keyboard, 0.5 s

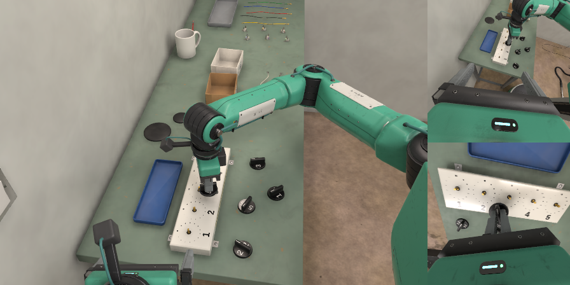R -37 757 636, 0 100 -1, -17 0 99, 8. L -114 533 303, 3 62 79, 100 -2 -2, 110. Camera 842, -2 69 72, 100 3 0

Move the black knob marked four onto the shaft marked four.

R> d41 f8 w86 x8
